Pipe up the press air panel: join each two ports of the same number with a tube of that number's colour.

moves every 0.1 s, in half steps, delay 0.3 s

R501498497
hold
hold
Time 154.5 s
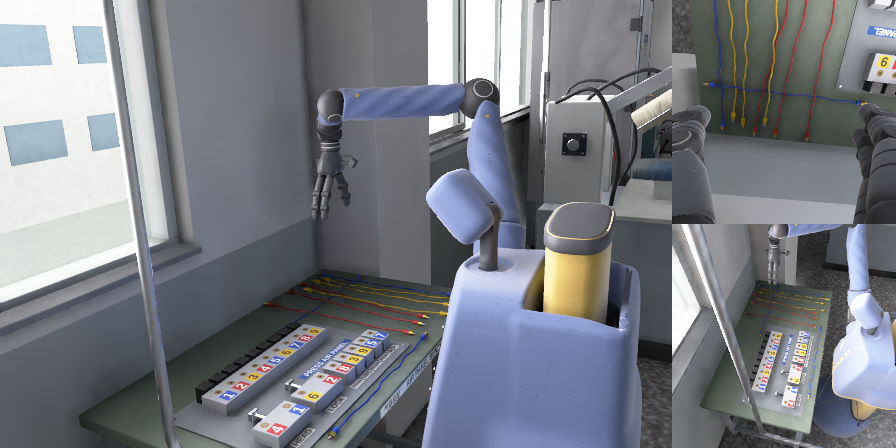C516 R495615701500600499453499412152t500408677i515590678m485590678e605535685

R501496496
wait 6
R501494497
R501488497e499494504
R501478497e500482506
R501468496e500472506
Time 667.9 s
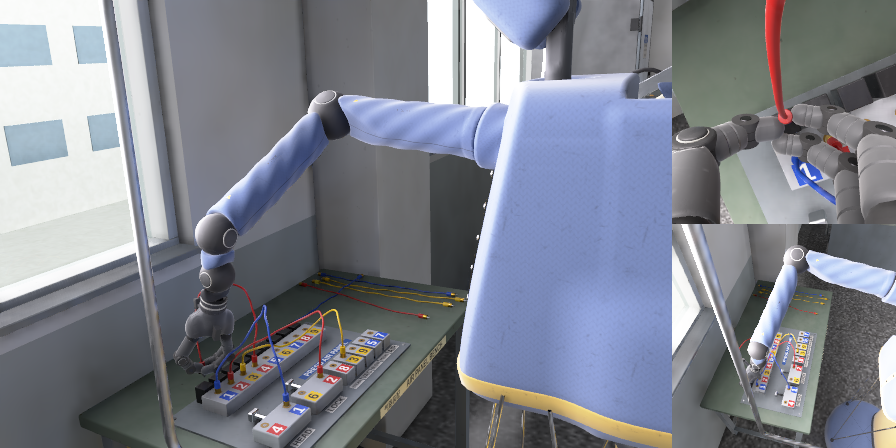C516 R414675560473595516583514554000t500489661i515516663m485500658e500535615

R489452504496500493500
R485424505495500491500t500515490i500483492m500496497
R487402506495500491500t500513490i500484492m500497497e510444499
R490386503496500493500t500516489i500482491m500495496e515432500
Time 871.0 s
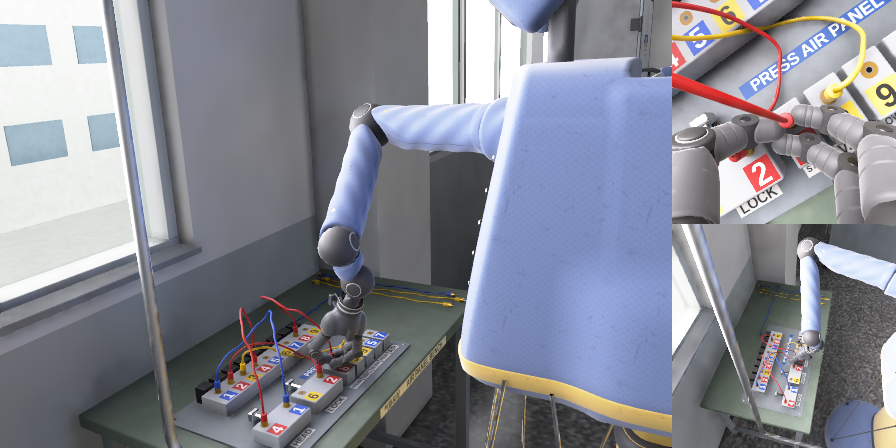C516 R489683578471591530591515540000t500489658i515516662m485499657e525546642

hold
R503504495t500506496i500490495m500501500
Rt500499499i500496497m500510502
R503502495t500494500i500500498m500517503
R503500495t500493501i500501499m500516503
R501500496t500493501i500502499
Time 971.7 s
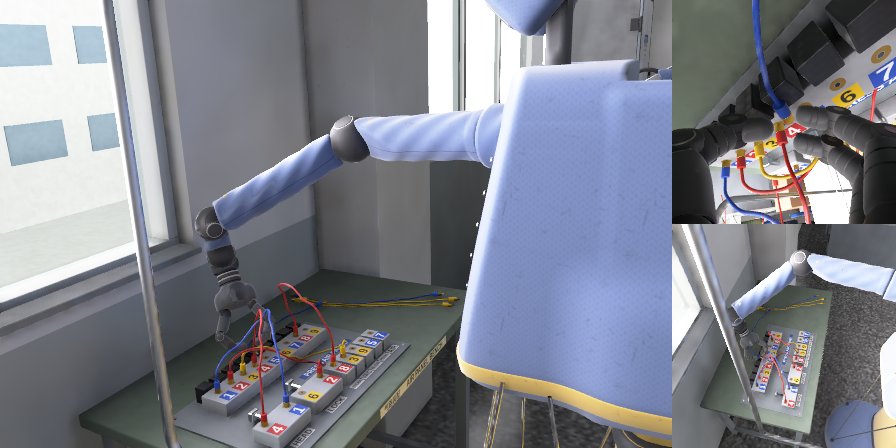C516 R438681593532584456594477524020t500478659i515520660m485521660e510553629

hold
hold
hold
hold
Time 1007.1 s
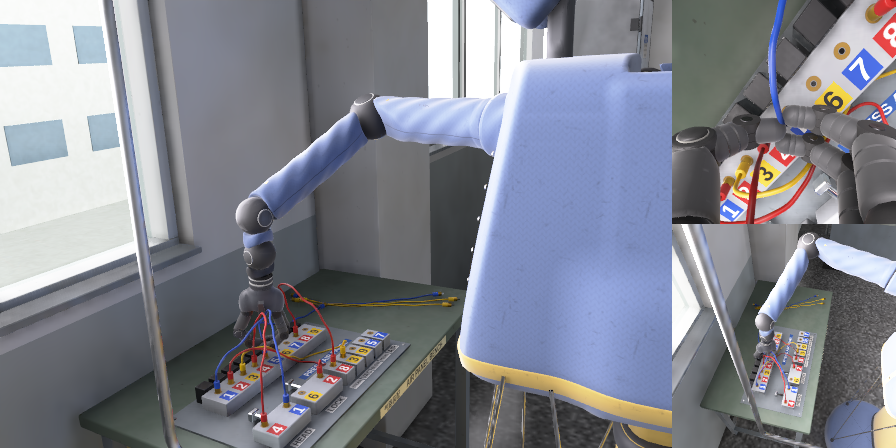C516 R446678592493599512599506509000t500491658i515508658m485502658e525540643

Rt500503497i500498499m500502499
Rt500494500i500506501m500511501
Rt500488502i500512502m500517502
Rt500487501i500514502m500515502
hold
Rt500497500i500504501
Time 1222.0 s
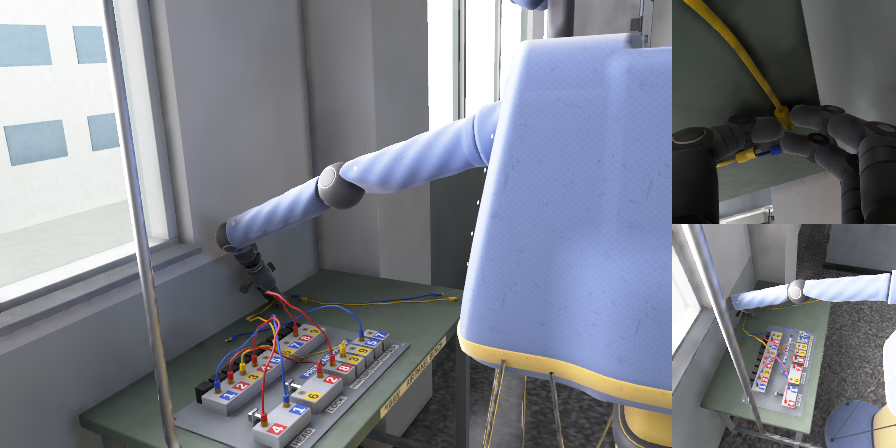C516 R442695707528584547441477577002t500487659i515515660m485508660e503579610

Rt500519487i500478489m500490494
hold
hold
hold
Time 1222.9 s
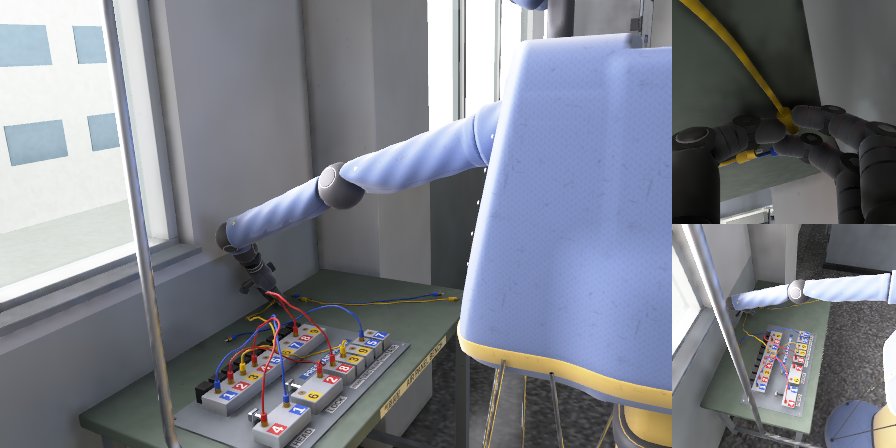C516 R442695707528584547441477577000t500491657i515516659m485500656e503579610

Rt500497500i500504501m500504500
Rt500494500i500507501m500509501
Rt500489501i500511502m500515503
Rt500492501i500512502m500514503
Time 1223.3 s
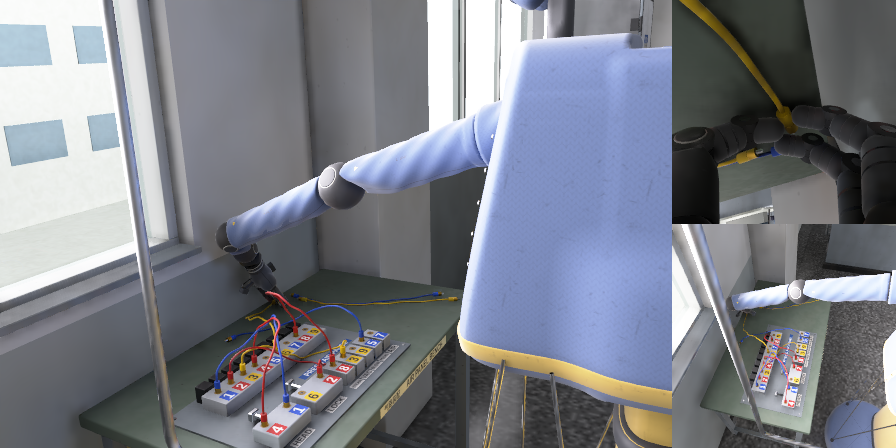C516 R442695707528584547441477577000t500488658i515517659m485502656e503579610

Rt500493501i500510501m500510502
Rt500495501i500501500m500505501
R510496491t500495502i500494500
Ri500491500
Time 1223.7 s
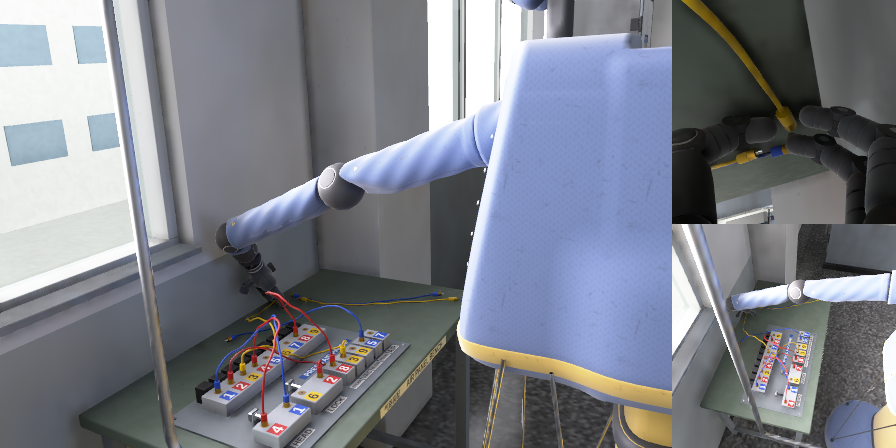C516 R442695707528584547441477577019t500480657i515527660m485517659e503579610

Rt500496502
Rt500497502
hold
R508498491
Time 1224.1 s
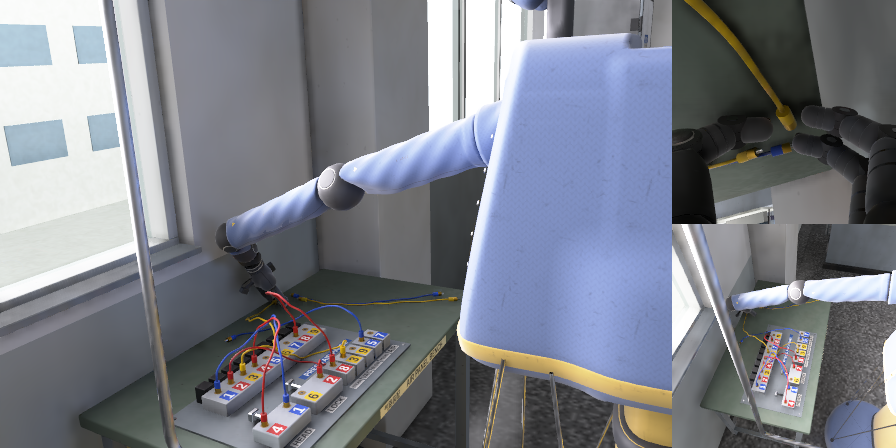C516 R442695706528584546440477577021t500477658i515523660m485520660e503579610

R505494490
Rt500498502
R506496492t500498502
R508498491t500499502
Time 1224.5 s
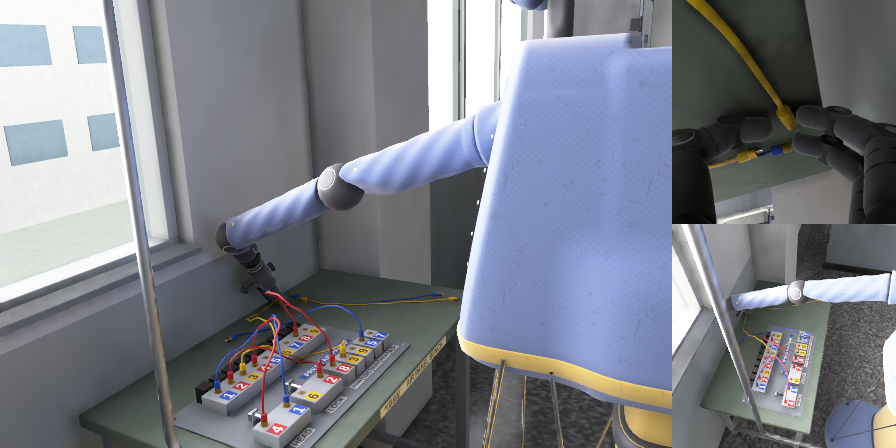C516 R442695706528584546440478577020t500477658i515521660m485520660e503579610

R508500491
hold
Rt500499502
Rt500499502
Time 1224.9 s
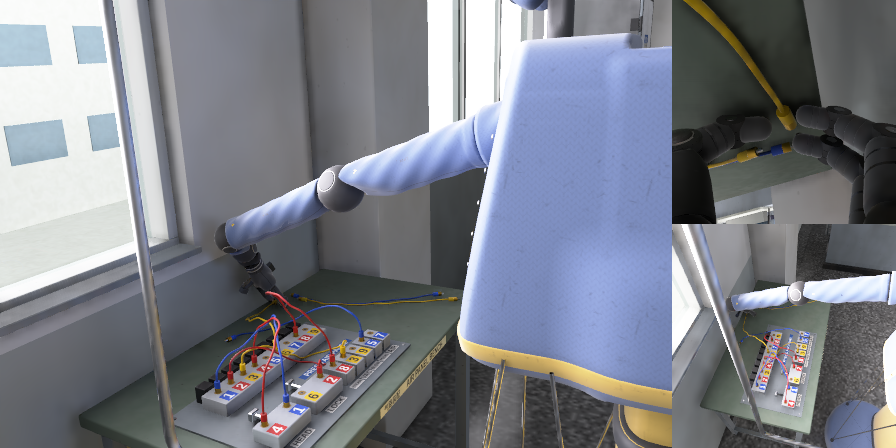C516 R442695706528584546440477577021t500477659i515521660m485520660e503581609

Rt500504501i500495500m500496501
Rt500505500
Ri500495500m500495500
Rt500504500i500495500m500494500
Rm500495500
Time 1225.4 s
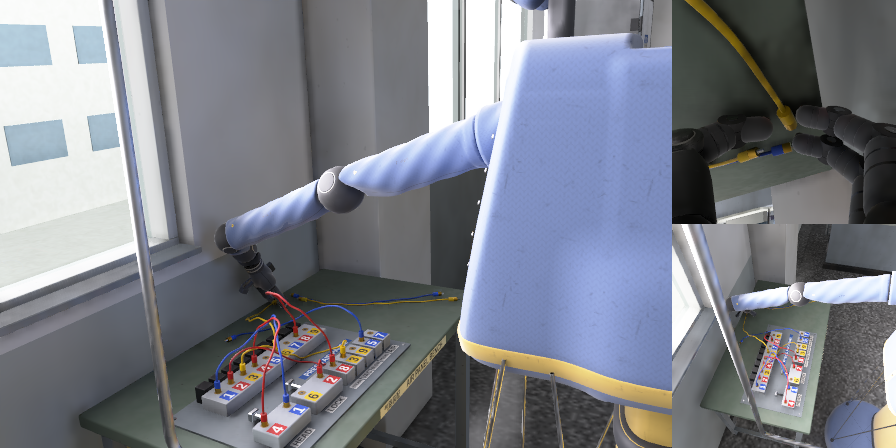C516 R442695706528584546440478577016t500480659i515519660m485518660e503581608

Rt500504500i500495501m500495500
Rt500504500m500494500
Rt500504500i500495501
Rt500500499i500499500m500499500
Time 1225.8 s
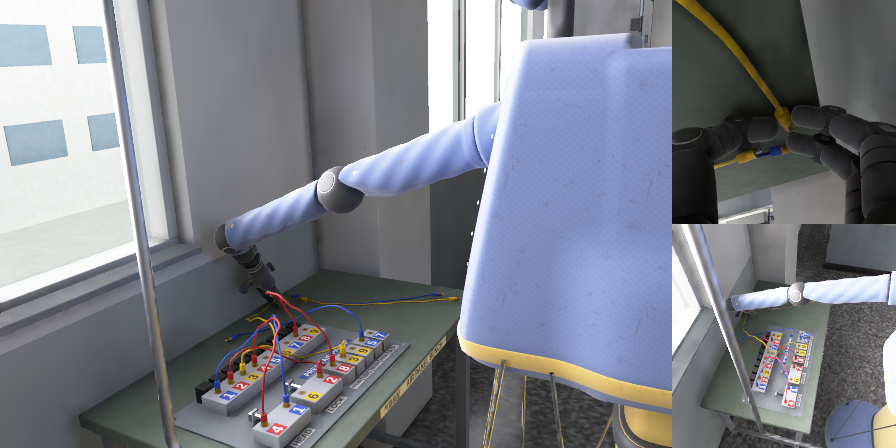C516 R442695706528584547441477577007t500484659i515515660m485512660e503581608

Rt500506495i500494497m500496496
Rt500514490i500487493m500490493
Rt500521485i500481489m500484489
Ri500480489m500489493
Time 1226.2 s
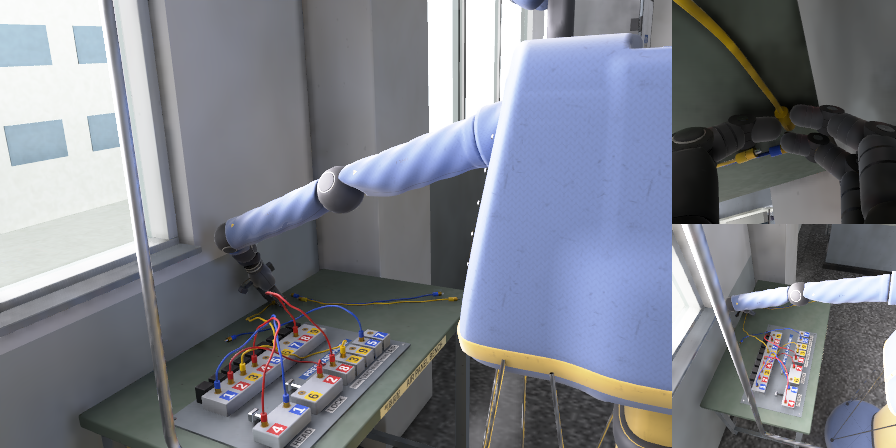C516 R442695706528584547441476577003t500486659i515515660m485508660e503581608

Rt500518487i500478489m500490494
Rm500490494
hold
hold
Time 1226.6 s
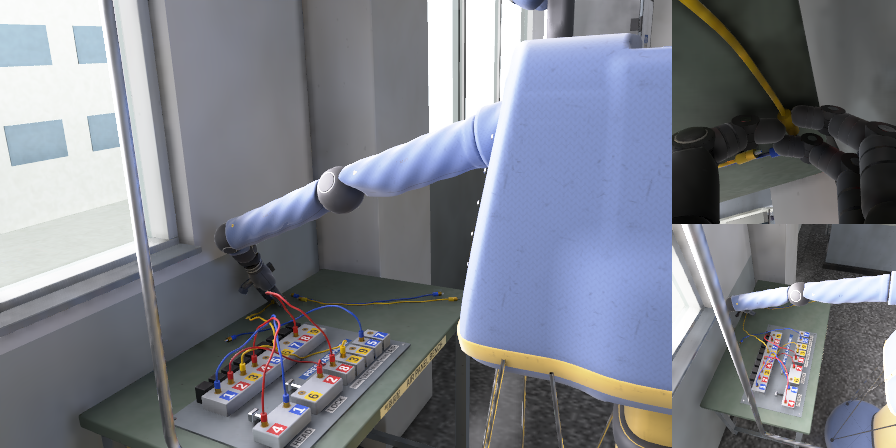C516 R442695707528584547441477577000t500490657i515515659m485501655e503581608

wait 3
R512486490t500517489i500480490
R513474488t500514491i500482492m500494496
R514460485496496501500t500512493i500484493m500496497e532428576
R511454480493492504500t500508495i500487494m500498499e550428587
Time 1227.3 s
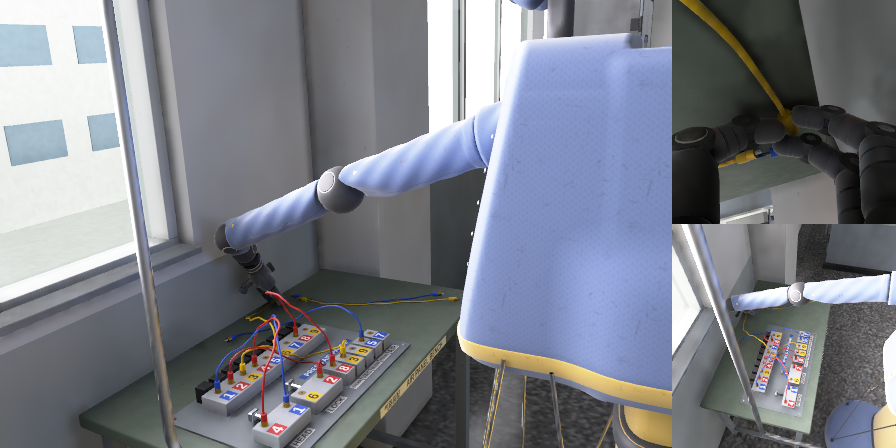C516 R442695706528584547441477577000t500490657i515515660m485500656e503579610

R508450479492490507500m500499499e549444571
R501448470489486505500i500486493m500498498e550454560
R493436458487478506500i500487493e560452565
R488428447483470507500t500508495e571450568
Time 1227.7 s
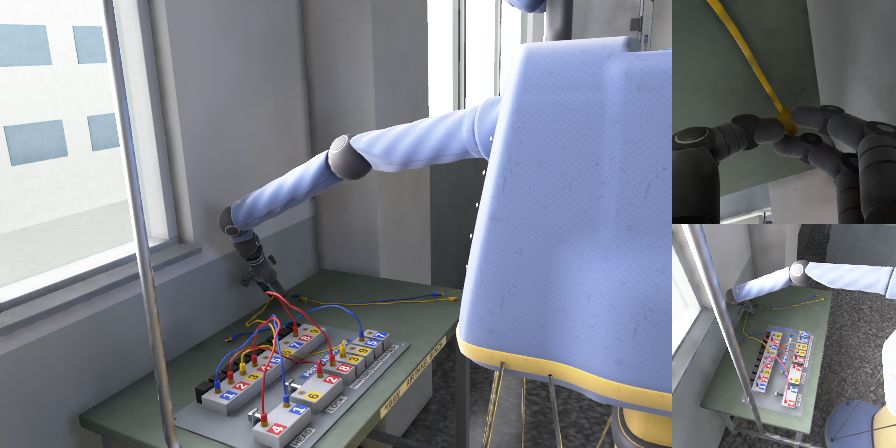C516 R443686703523586546437477574000t500489658i515515660m485501657e514559630

R478418436481460506500i500487494m500498499e566442557
R471422419480448504500
R463424409481440500500
R456424407481436500500
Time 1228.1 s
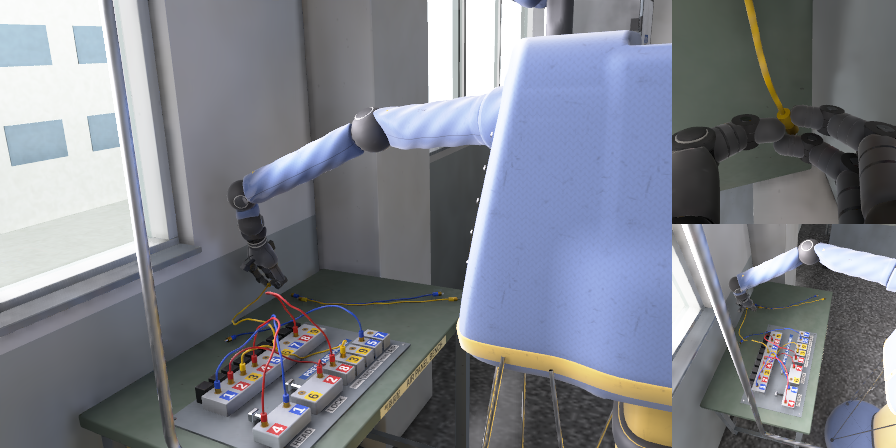C516 R439671692508591540422481559000t500489658i515515660m485501657e531544646

R453438404482432497500
R454452407484432495500
R454462412485432492500t500507496e479468486
R452470414487430492500e468468478
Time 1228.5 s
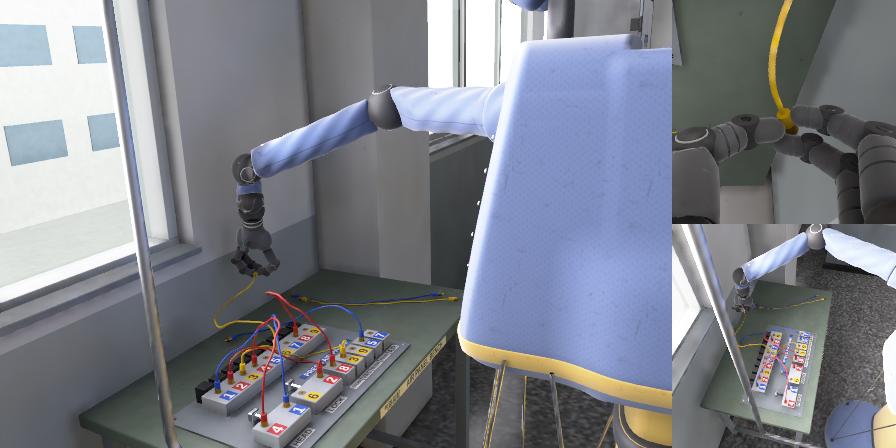C516 R430655672492596528403486518000t500489658i515514660m485501657e539532652

R452472412489428493500e462478472
R456480413489430493500e456488466
R456478417491430490500e448486460
R456480419495430491500e439486452
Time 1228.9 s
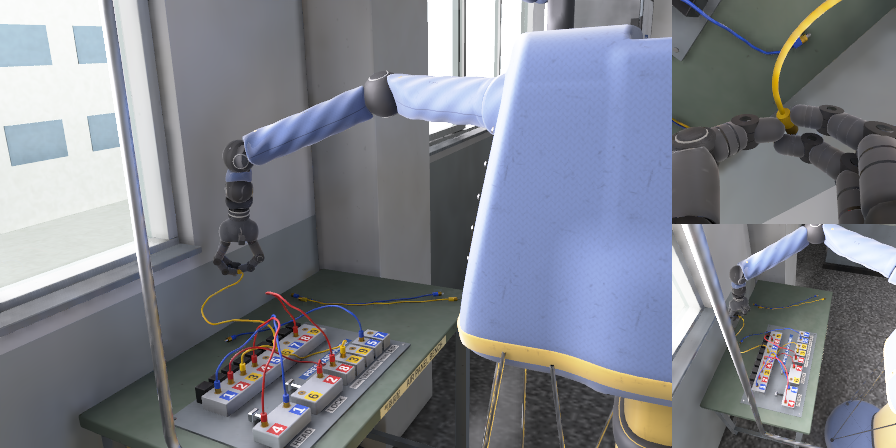C516 R419649652487598514406492466000t500489658i515514660m485501657e533525648

R459490421497430490500e435488445
R463500421497430490500e434496441
R462498426500430492500e433492439
R467506428500430494500e434498435
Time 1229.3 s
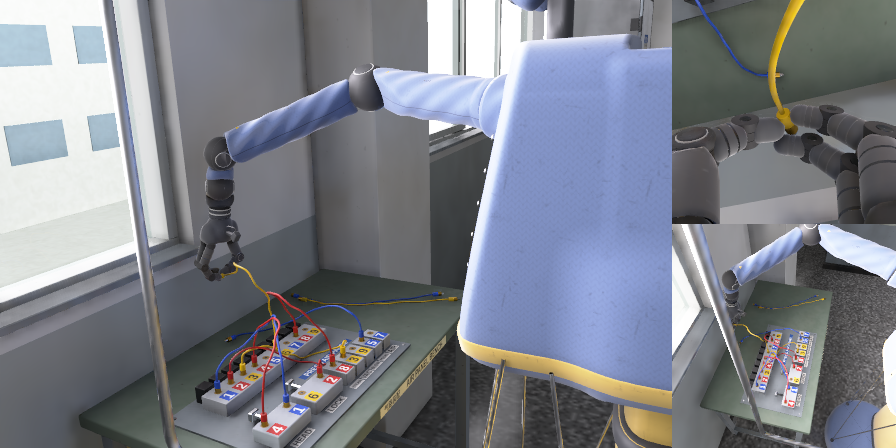C516 R410647634490599503437496422000t500489658i515514660m485501657e522520638

R468508430500430494500e438510435
R470512430502430493500e440524435
R468508432505430494500e442522434
R472512431505428496500e446526433
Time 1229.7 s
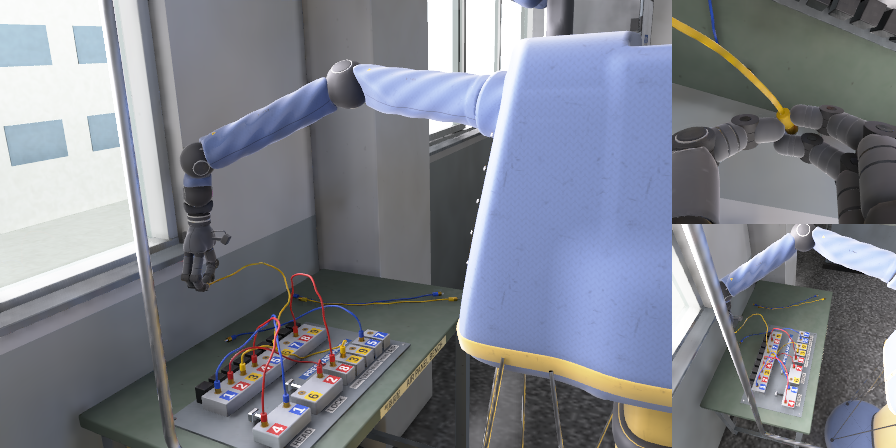C516 R402648618496600498487498401000t500489658i515514660m485501657e508519625

R476512436507430496500e451526438
R482516443509432495500e454528441
R486520450509432495500e464524451
R497530457510432497500e473528460
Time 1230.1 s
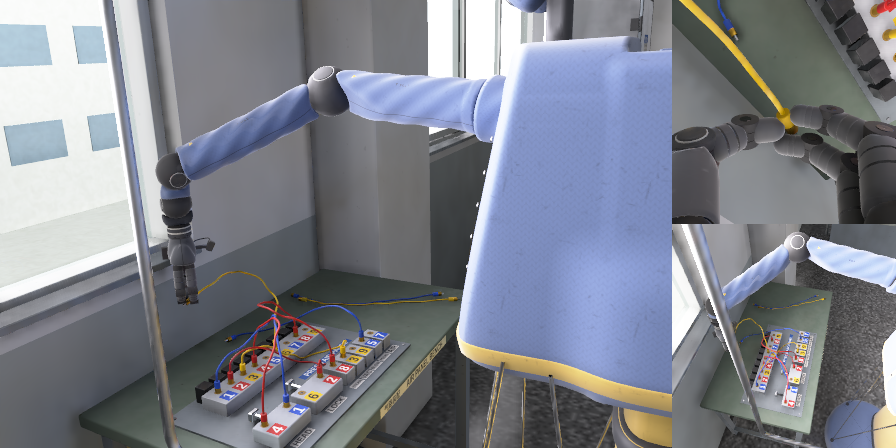C516 R396652604501600501540501409000t500489658i515514660m485501657e498522612

R504530467510432499500e485524478
R511532476512432498500e491522490
R514534479513432500500e497522499
R514536477511434503500e502522508
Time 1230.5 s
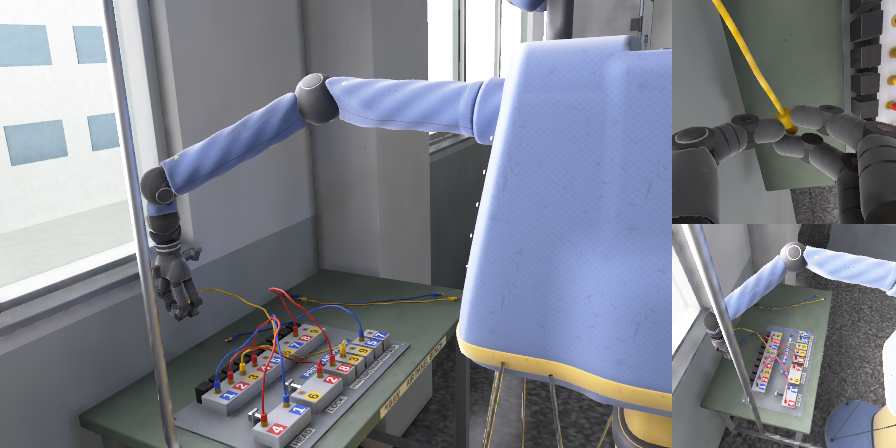C516 R394658595501600509581504442000t500489658i515514660m485501657e493525605

R514538479512434505500e505514511
R513530481513434507500e508498512
R526540475510434505500i500487493e521522533
R530532476507436508500e540540561
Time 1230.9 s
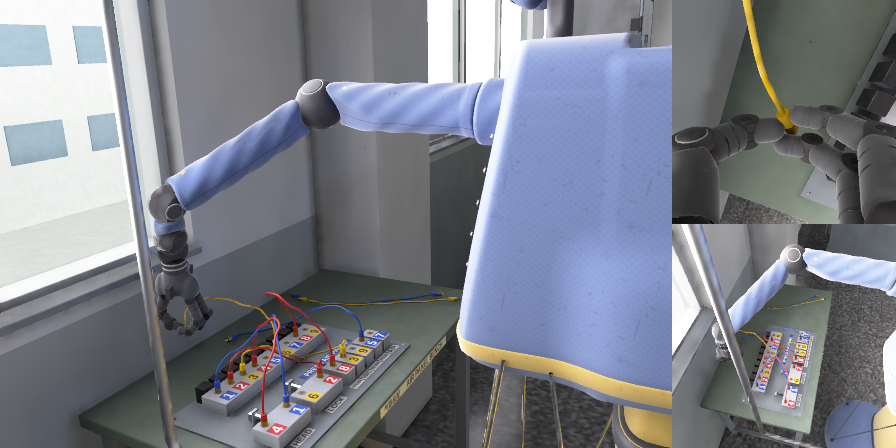C516 R396666591493598517599509491000t500489658i515514660m485501657e494526607

R550532472502446512500e553538576
R567530465498458513500e563542583
R557514468498470513500e557534568
R547516475499480509500
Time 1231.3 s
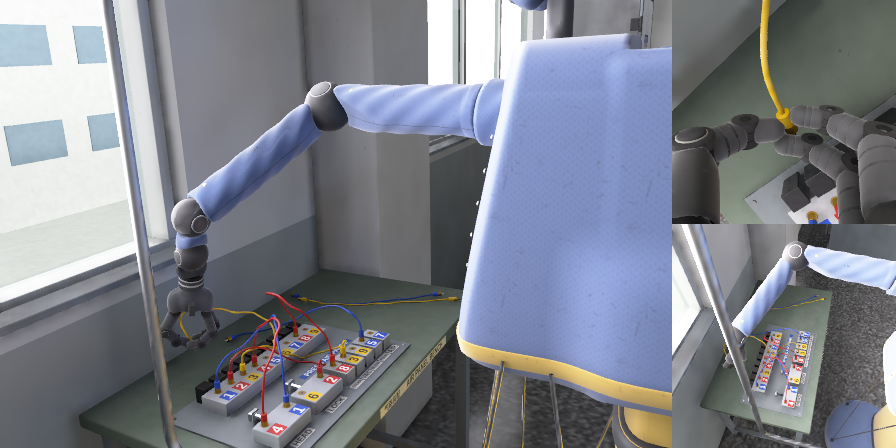C516 R404675586479596516591514538000t500489658i515514660m485501657e502532619

R524504484497490503500t500506496m500499499
Rt500505497i500489493m500500499
Rt500504498i500489494m500501500
Rt500501499i500492495m500503501
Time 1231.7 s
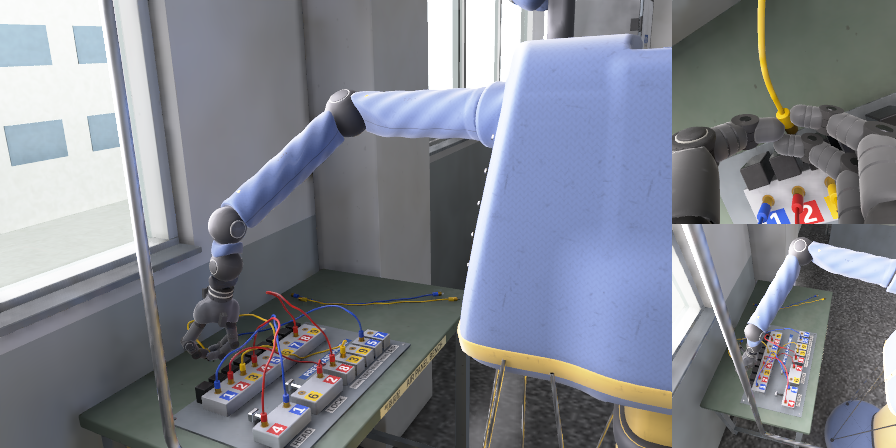C516 R413678581470595511582520553000t500489658i515514660m485501657e510535629

hold
Rt500502499m500501501
Rt500504498i500491494
R500498500t500505498i500490494m500499500
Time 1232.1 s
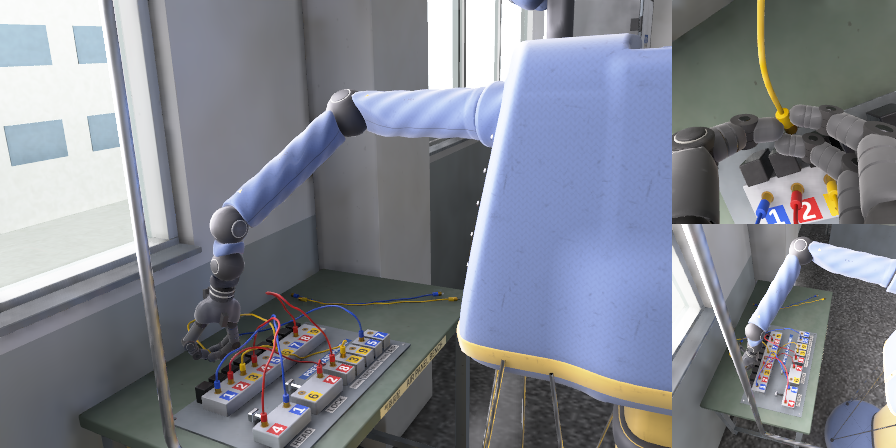C516 R413678581470595510583520553000t500488659i515514660m485502657e511535630

hold
hold
hold
hold
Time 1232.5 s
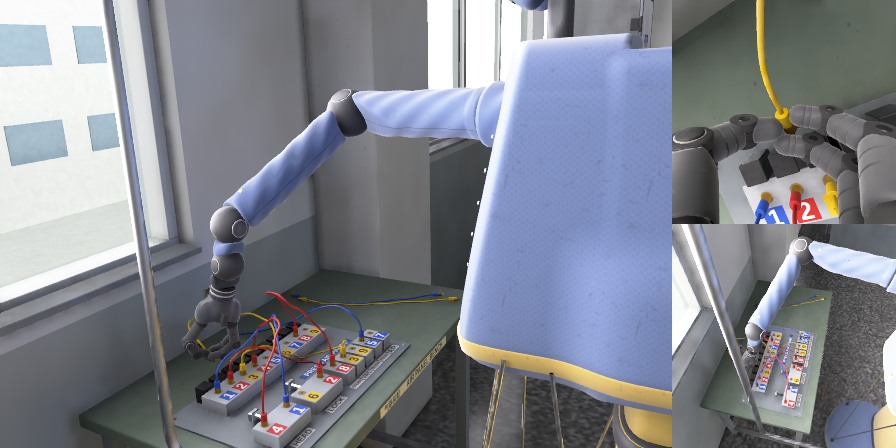C516 R413678581470595510583520553000t500488659i515514660m485502657e511535630

R511512495
R520528492
R520524492501498502500t500503499i500491495m500501501
R512508492t500504498i500490494
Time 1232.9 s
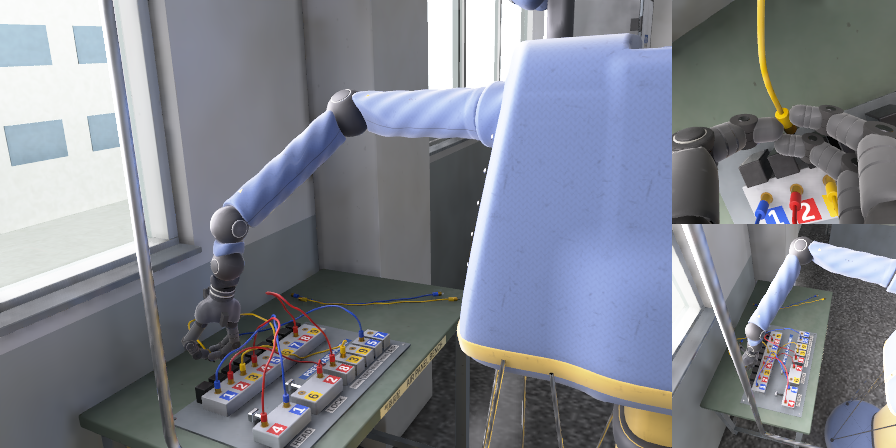C516 R414679581470595510583520553000t500488659i515514660m485502657e511536630

R508500493t500505498
R508498493m500500499
R508496493m500500499
R508496493m500500501
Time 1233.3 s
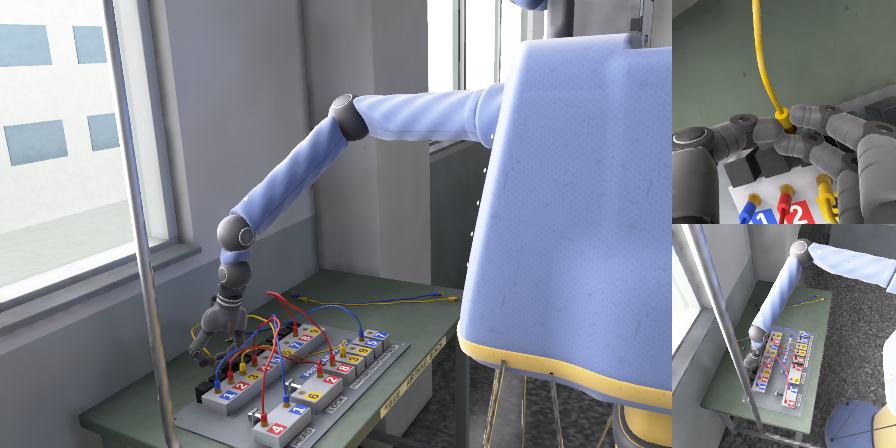C516 R417683580469595510582521553000t500488659i515514660m485502657e512539631

R508496493m500499500
R510496491t500507497i500489493
R510492491t500506496
R510492493t500505497i500490494m500501500
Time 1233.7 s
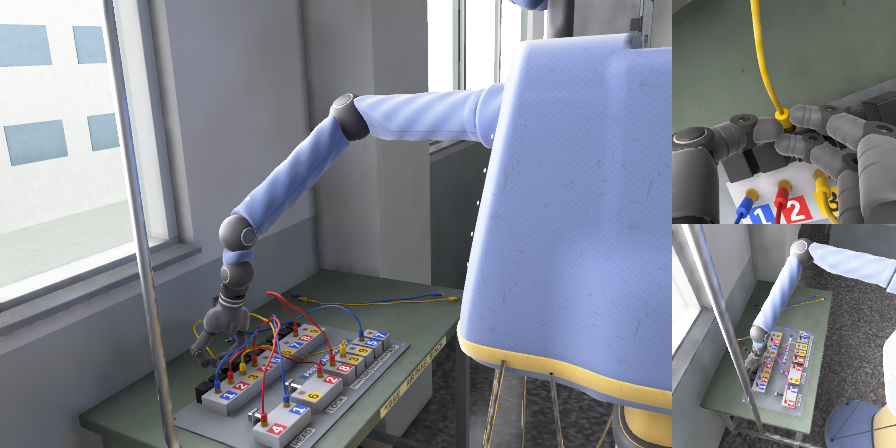C516 R418683579469595510582521553000t500487659i515514660m485502657e512538631

R508492493t500507496m500500499
R508492491t500509495i500489493m500499499
R506494494t500506496i500491495m500501500
Rt500505496i500492495m500502501
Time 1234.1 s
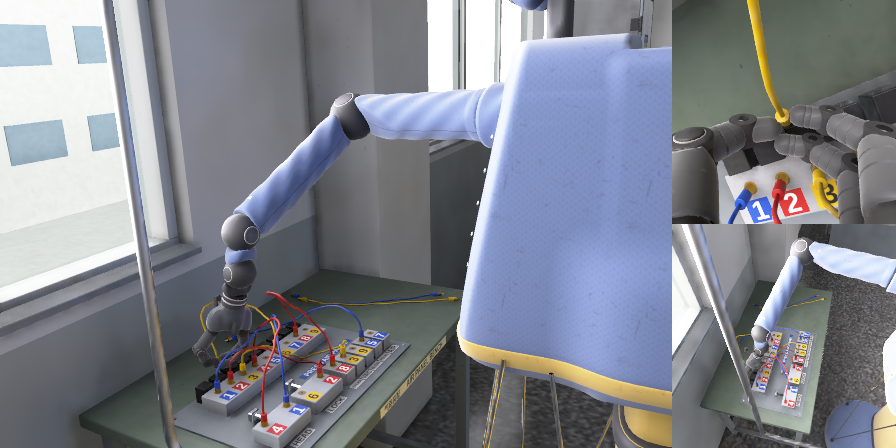C516 R420682578469595510582521553000t500486660i515514660m485502657e513538632

Rt500505497i500492496m500502502
Rt500506496m500501501
Rt500507495i500491495m500499499
Rt500509495m500498499
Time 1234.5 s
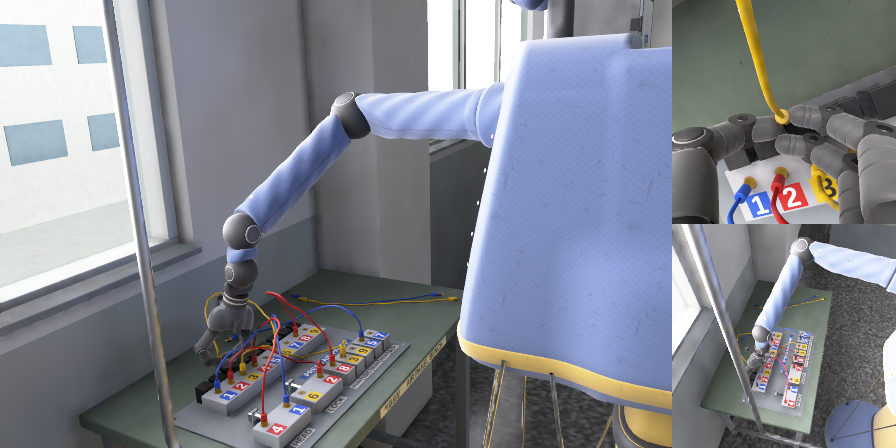C516 R421681578469595510582521553000t500486660i515514660m485503657e513538632

Rt500510494i500490494m500497498
Ri500489494
Rt500511493i500488494m500498499
R503496495t500512493m500497499
R505496494
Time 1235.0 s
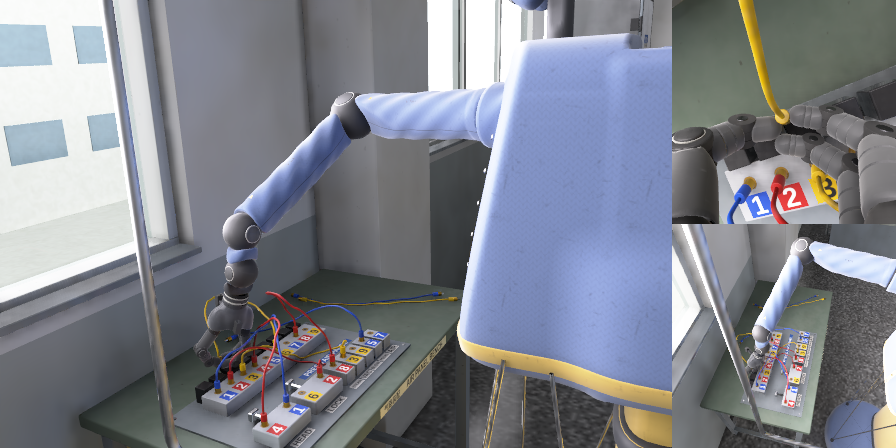C516 R421681578469595510582521553000t500486660i515514660m485501657e513538632

hold
R503498497t500510494i500488494m500499500
Rt500507495i500491495m500502501
Rt500506496i500492496
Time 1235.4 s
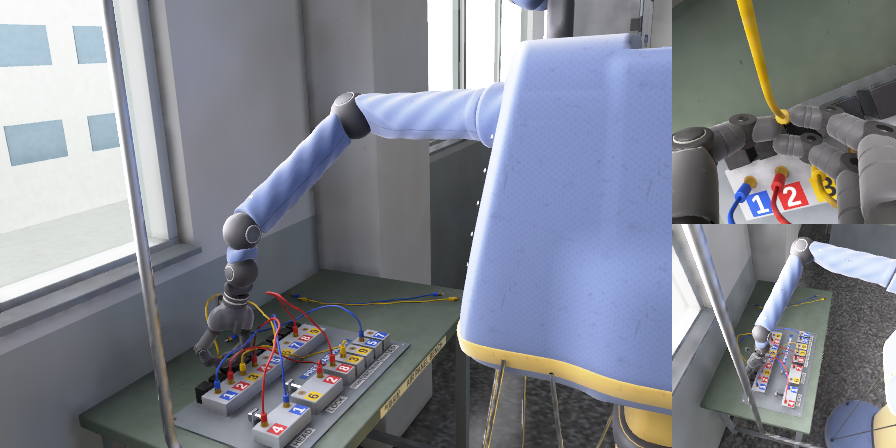C516 R421681577469595510582521553000t500486660i515514660m485500656e513537632

Rt500507495i500491495
Rt500509495i500490495m500499500
Rt500510494i500489495m500498499
Rt500513491i500487493m500496497
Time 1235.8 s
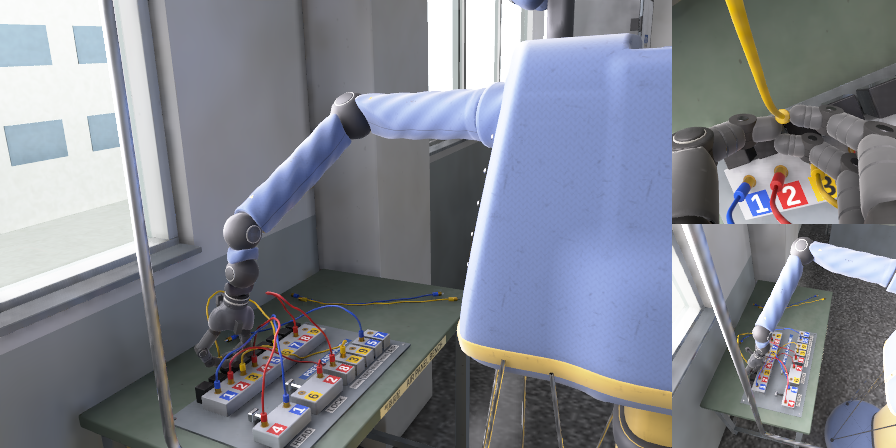C516 R421681577469595510582521553000t500486660i515514660m485502657e513538632

Rt500520486i500481489m500491494
Rt500523482i500478486m500489492
Rt500524482i500477486m500489493
hold
hold
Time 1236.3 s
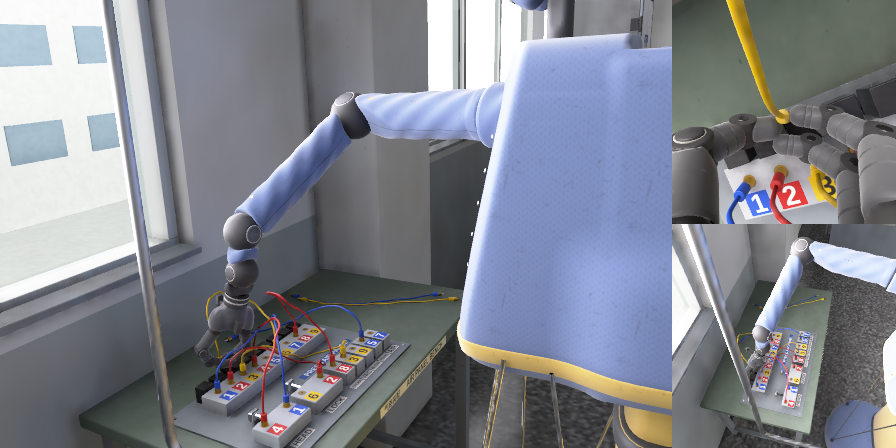C516 R421681577469595510582521553000t500487660i515514660m485499656e513537632

R503494497t500525481i500476486m500490493
R503492497
R501486497
R503480497502500499500
R511476503505500496500
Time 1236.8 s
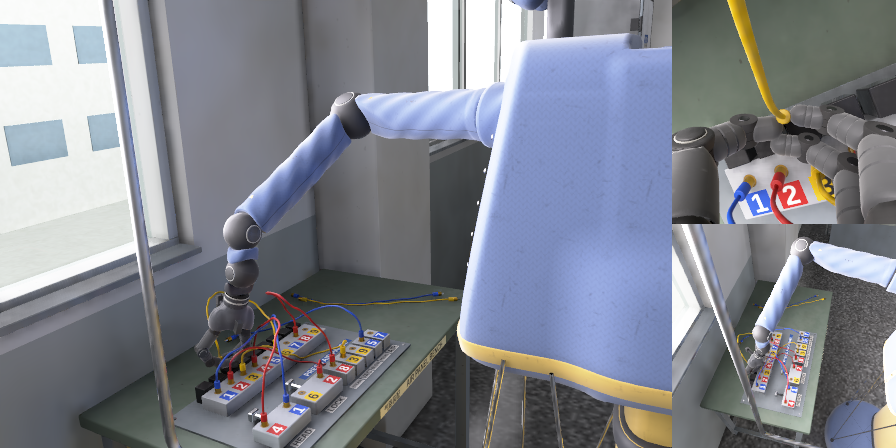C516 R421681577469595510582521553000t500487661i515515661m485498656e513537632

R521478506506500494500t500522484i500477487m500491494
R519480509507502496500t500519486i500479489m500494495
R517484507507502496500t500516488i500483492m500496497
R509490503505500496500t500514490i500486494m500498498
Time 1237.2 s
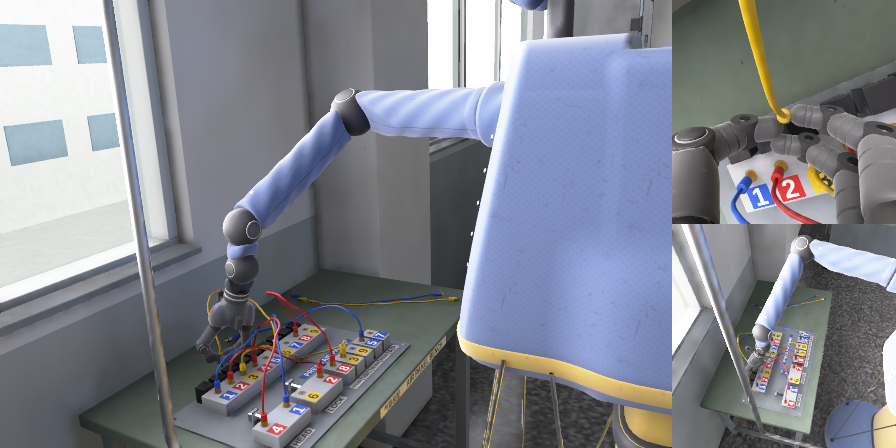C516 R423677578471595512582519554000t500488661i515515661m485498657e513534632

hold
hold
hold
hold
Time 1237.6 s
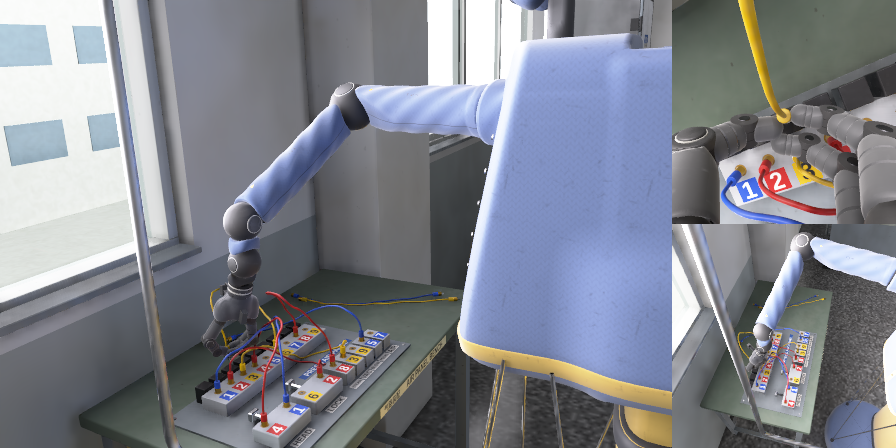C516 R426675580473595516583514554000t500488661i515515661m485499657e513532631

hold
R501498496
hold
R501498496
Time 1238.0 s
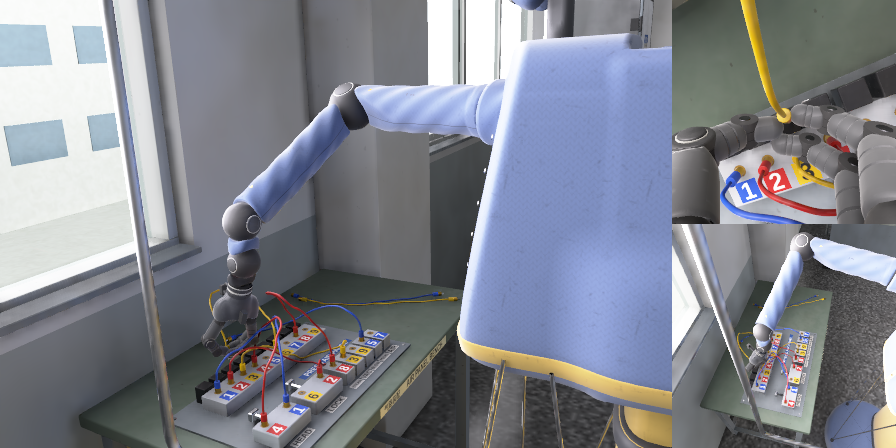C516 R426675580473595516583514554000t500488661i515515661m485499657e512532631

hold
hold
R494478502499500498500
R485456507496500495500e502472499
R480428510495500491500t500515490i500484493m500496498
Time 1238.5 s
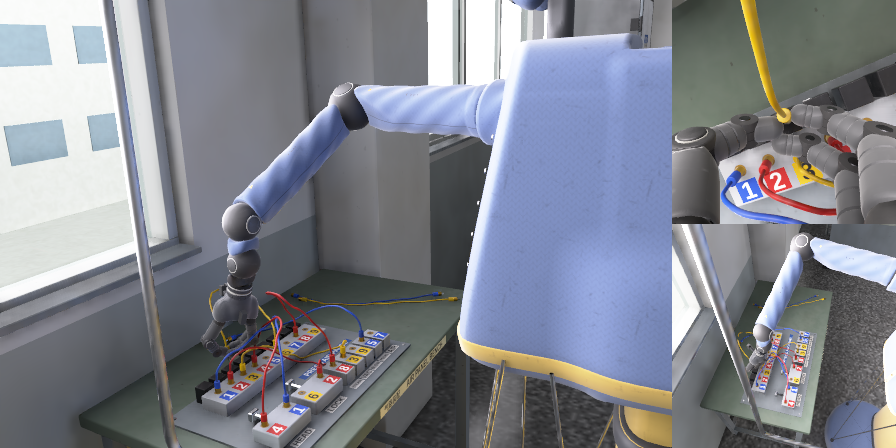C516 R426675579474595516583514554000t500488661i515515661m485499657e512532631

R482408510495502489500t500514490i500485493m500497498
R492388507493506490500i500484493m500496498
R506382500493508490500t500517487i500483491m500494496
R526384490495516491500t500519486i500481490m500493495e518434505
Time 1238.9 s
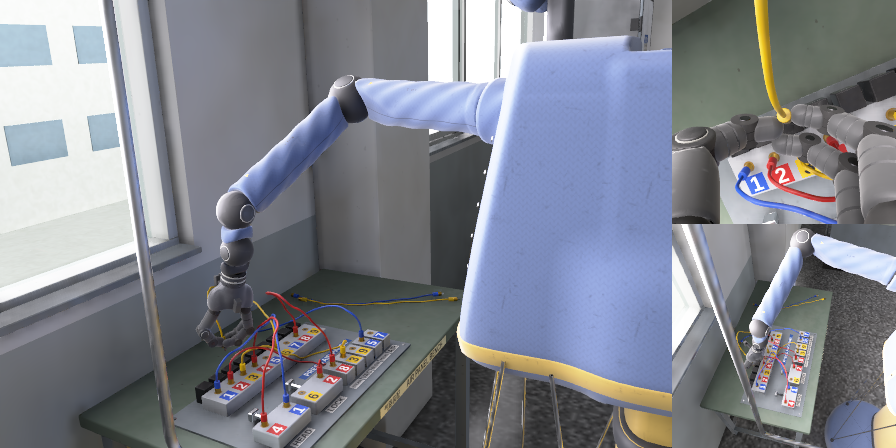C516 R422664582478597513584512554000t500488661i515515662m485499657e513522631

R544392480495526491500t500521484i500479489m500491494e520438504
R570414468496538493500t500523482i500477487m500490493e524456509
R592442459496550495500t500525480i500475486m500488492e523476514
R603466453499556496500e517474507
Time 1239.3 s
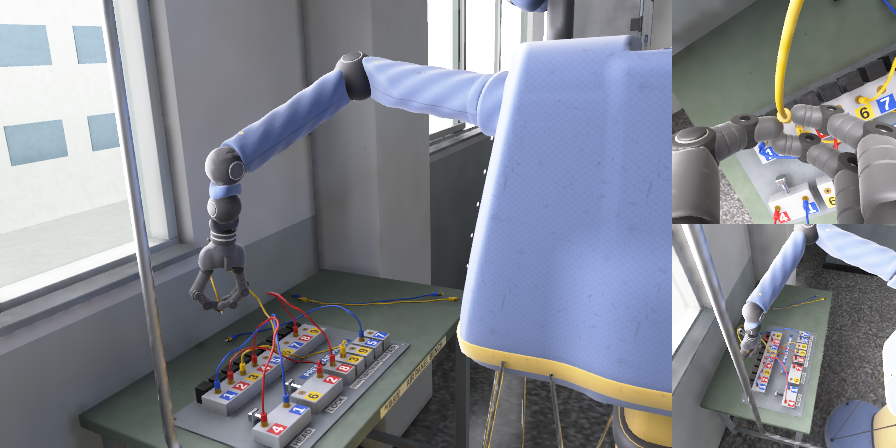C516 R426639581485598510589509545000t500488661i515515662m485499657e519507633

R610482449499560496500e509460495
R611490447499560496500e506468494
R609492447499560498500e503458484
R612502449501560497500e497468482
